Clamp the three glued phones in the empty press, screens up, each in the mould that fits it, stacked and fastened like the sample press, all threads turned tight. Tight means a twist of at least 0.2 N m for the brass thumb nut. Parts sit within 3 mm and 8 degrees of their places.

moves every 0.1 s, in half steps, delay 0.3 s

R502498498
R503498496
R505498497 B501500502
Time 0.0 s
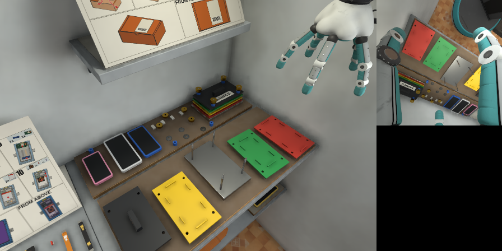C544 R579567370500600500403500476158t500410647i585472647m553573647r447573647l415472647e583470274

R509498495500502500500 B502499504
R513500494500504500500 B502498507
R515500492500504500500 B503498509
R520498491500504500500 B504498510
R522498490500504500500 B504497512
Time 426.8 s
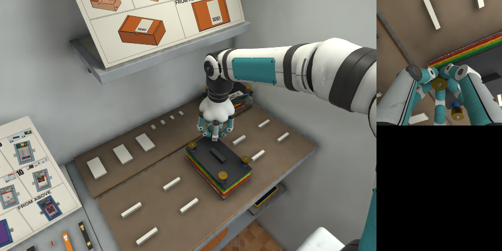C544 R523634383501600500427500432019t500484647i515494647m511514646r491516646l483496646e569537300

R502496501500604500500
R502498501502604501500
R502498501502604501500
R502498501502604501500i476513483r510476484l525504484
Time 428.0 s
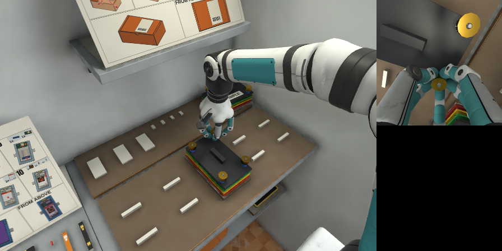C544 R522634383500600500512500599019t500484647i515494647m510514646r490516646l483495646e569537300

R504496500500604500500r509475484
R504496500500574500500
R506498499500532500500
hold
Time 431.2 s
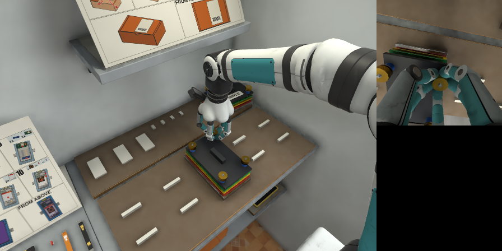C544 R522634383500600500599500489018t500485647i515493647m512514647r488512645l484496645e569537300

R506496501502498501500t500499500i500501500m501500500r500501500l500499500
R506494501i501501500l500499500
R504480500t500500499m500501499r500501499l500499499
R503464499500496500500t500500499i501501499l500499499
R502458489500478500500t500499499i502500499m501503500r499502500l499499499
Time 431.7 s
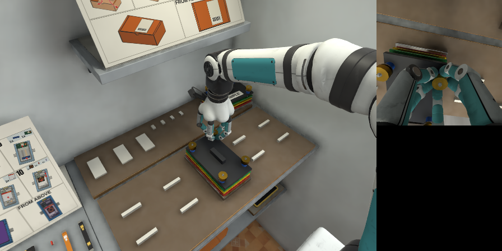C544 R522634383500600500599500490021t500482648i517492648m513514647r486513646l482496646e569537299

R500464477502460501500t500494499i507499499m503506500r497506500l494498499
R499478471502452501500t500494500i506499500m502505500r498506501l494498501
R501488468500450500500i504500500l496498501
R503494462497442501500m500501500r501502501
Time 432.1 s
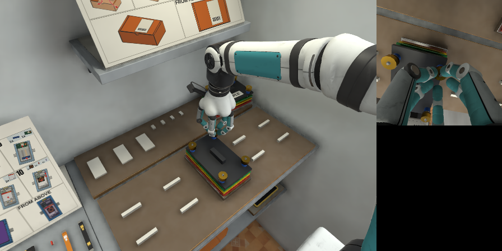C544 R522627382500600501600500500024t500481647i518492647m514516647r486514645l482495646e571536297

R505494454497434501500
R508494446498428499500m499500500
R508496441498424499500
R509496440497422501500
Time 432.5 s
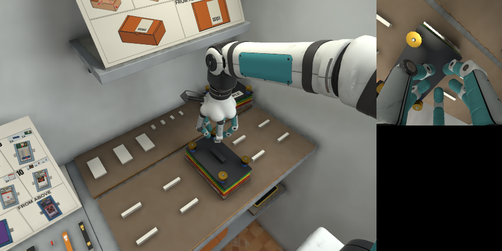C544 R522625374499600500591501541033t500476647i523492647m515520647r485519646l477493646e573535291

R509496440497422501500
R511496441497422501500
R510498442497424501500
R507500450498434499500
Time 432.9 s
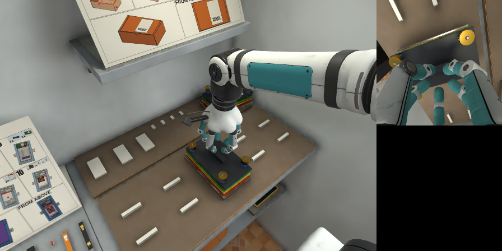C544 R523624360500600499548501588033t500476647i523492647m514520647r485520647l477493646e580533280

R506502459498444499500
R505506461499444502500
R505512461499438502500
R503518469502440501500
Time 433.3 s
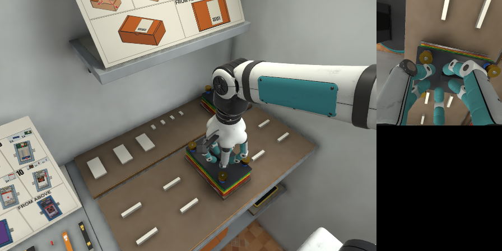C544 R525624350501600498504501600033t500476647i523492647m514520647r485520647l477493646e584533274

R501522479504450500500
R500516488502472501500
hold
hold
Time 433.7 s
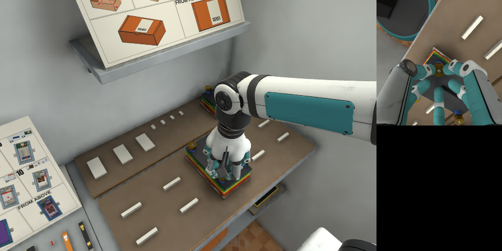C544 R525628342500600500458500591033t500476647i523492647m514520647r485520647l477493646e589534269

R502498501500500500500
R502500501
R502508501
R502518501
R502522501
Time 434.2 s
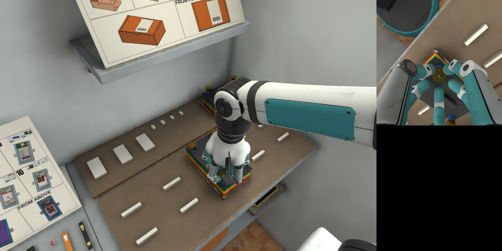C544 R525629342500600500454500589033t500476647i523492647m514520647r485520647l477493646e589534269

R502522501t500502500i498501500m499498500r501499500l501500500
Rt500505500i495502500m497496500r503496500l504501500
R502504501500502500500t500505500i495502500m497496500
Rt500505500i494502499m497496500r503496500l504501500
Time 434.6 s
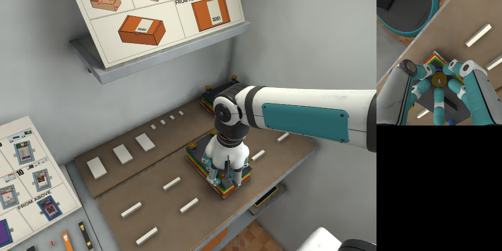C544 R525633342500600500454500589032t500476647i523492647m514520647r486519647l477493646e587533271

Rt500500499i494502500m497496500r503496500l505501500
R502498501t500500499i499501499m497496500r503496500l504501500
Rm500499499r501499499l505502500
Rt500507497i492503495m496494496r504495496l506502496
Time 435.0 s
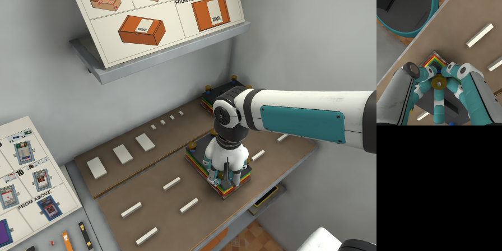C544 R525634342500600500455500589023t500480647i518494647m511516647r488516647l481494646e587533271

R503500499500504500500t500514494i481506490m490486490r510486490l516506490
R503498499500522500500t500516492i477507487m487483487r512483488l519506487
R502498501500540500500m488483488
R502498501500550500500
R502496501502548501500i480510487m487484488r509481488l519503489
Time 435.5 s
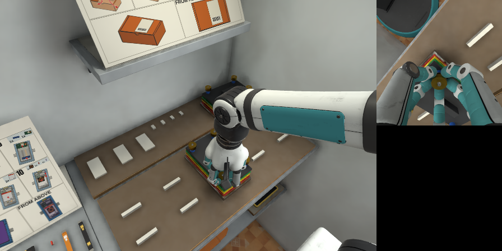C544 R525634342500600500456500590020t500481646i517494647m510514647r490514646l483494646e587533271

R502496501502530501500t500515491i479513485m484484486r508478486l522502487
Rt500517490i477516483m481483484r509476484l525500485
R502496501499502502500t500519489i475518481m479482482r510474482l527500483
Ri476519481r509473482l527499483
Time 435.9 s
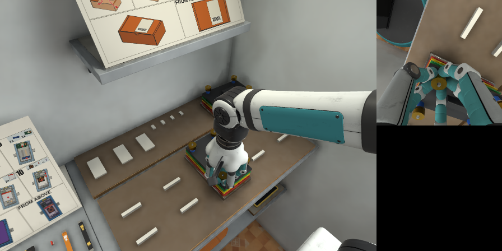C544 R525634342501600500487500599018t500482646i515490646m512511646r493516646l483498646e587533271

Rl528498483
Ri476520481m478483483r508473482l528497483
hold
R502494501i477521480m478484482r508472482l528496482
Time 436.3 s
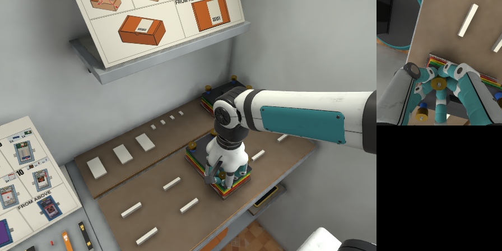C544 R525634342500600500491500600018t500482646i515490646m512511646r492515646l483497646e587533271

R502492501
Ri477523480m477484482l529495482
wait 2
R502494501500510500500i477524479m477484482r512476482l529494482
R503494502500518500500
Ri477525479m476485481r514478482l529492481
hold
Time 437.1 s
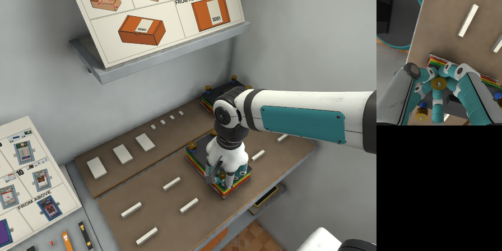C544 R525634342500600500491500600017t500482646i515491647m512511646r488511646l483497646e587533271

Ri477526479m474485481l529491482
hold
Rt500514492i480519484m481485486r510483488l523498486
Rt500505498i493506496m493496497r504494497l508499497
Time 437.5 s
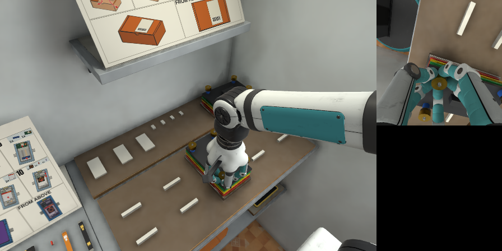C544 R525634342500600500497500600018t500483646i516491647m512512646r489512646l484496645e587533271

Rt500499500i500499500m500501500r499500500l499500500
R501494503500502500500r499500500
R502492501t500500499i501501499m500501499r499500499
R502482501t500500499i501502499m500501499r500501499l500499499
R501468503t500498499i502501499m502502499r499502499l498498499
R494462510t500496499i506501499m503505500r497505500l496497499
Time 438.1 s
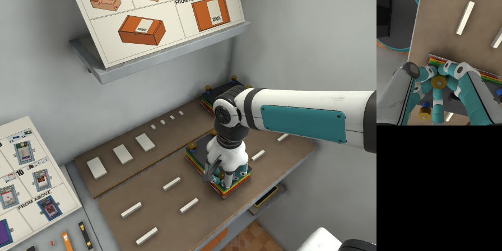C544 R525634342500600500497500600022t500480647i517488648m513513647r488513646l481496646e587533271

R487462518t500496500i506501500m502506501r498505501l496497501
R484474523t500498501i504502500m500505501r499505501
R483484524
R478490531
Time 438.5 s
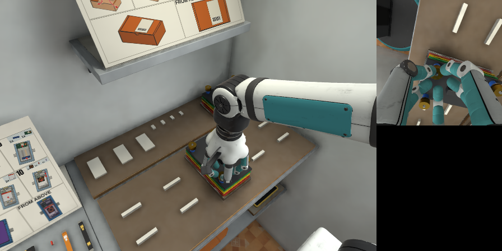C544 R524627343500600500498500600028t500477646i521490646m515516646r486516645l479494645e588533270

R469490542501502503500i500501500
R457492558502502504500
R451494568
R454502563503500502500
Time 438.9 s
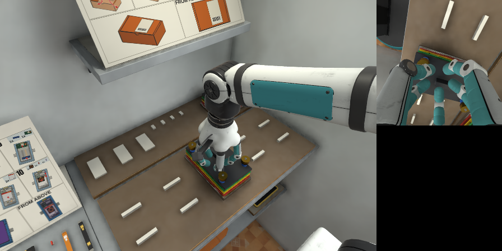C544 R519623350500600500498500600032t500476647i523492647m515519647r486519646l477492646e584533275

R464508551
R476510535502502501500
R484512526500502500500
R489516521498500499500
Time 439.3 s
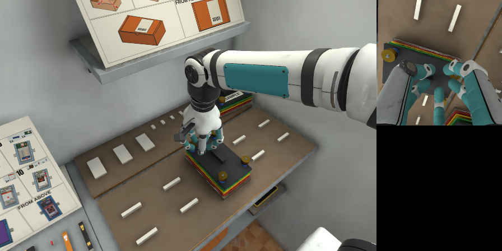C544 R509623363499600501499499600032t500476647i523492647m515519647r486520646l477492646e574534286

R491520518
R496512510498500499500
R501502503
hold
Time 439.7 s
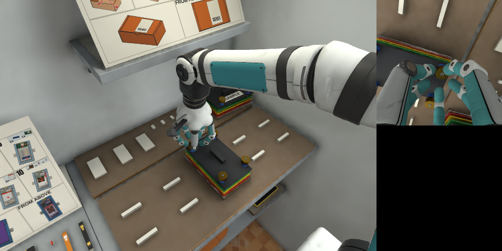C544 R505627369500600500499500600032t500476647i523492647m515519647r486520646l477492646e568536293

hold
hold
hold
R504500498
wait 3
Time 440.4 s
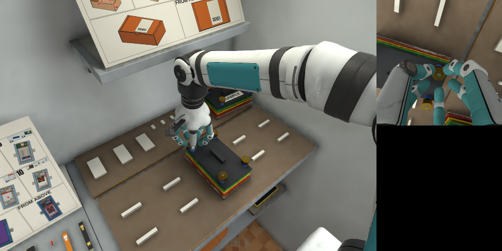C544 R504628370500600500499500600032t500476647i523492647m515519647r486520646l477492646e567536295

R501510498
R501520498
R503524499
R503520499t500502500i498501500m499499500r501499500l501501500
R503512499t500506500i495502500m497496500r503496500l504502500
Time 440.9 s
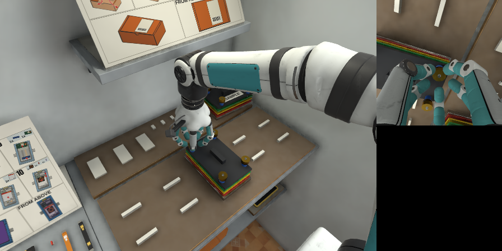C544 R504630369500600500499500600032t500476647i523492647m515519647r486520646l477492646e566537295

R503502499502502501500
Rt500506500i495502500m497496500r503496500l505501500
Rt500501500i495502500m496496500r503496500l505501500
Rt500500499i495502500m499499500r503496500l505501500
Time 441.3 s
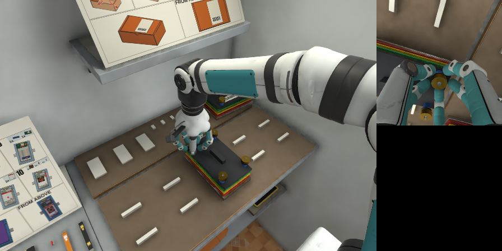C544 R504634369500600500500500600027t500479647i521493647m513518647r487518647l479493647e566537296

Rt500503499i498501499m498498499r501499499l501500499
Rt500511495i489504493m493490493r507491494l511504494
R503500499500504500500t500518490i479507485m486481486r513482486l521507486
R503498499500522500500t500522487i472509480m483476480r517477481l527509481
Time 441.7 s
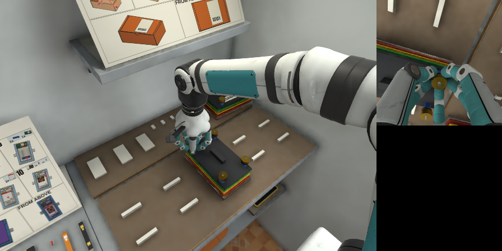C544 R504633370500600500500500600023t500480647i518494648m512516648r489515648l482494648e566537296

R503498499500540500500i474508481r516477481
R502496501500550500500
R503496499500548500500i474509482m484477482r514476482l525507483
R503496499500530500500i475510482r513476482
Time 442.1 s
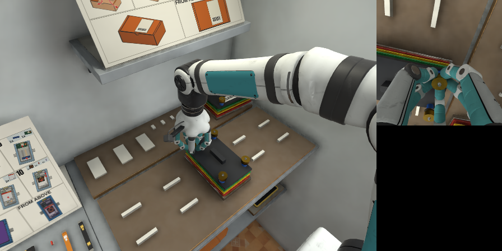C544 R504634369500600500511500599019t500483646i516495646m510515646r491515646l484495646e566537296

hold
Ri476513482m482479482r511474482l526504482
hold
hold
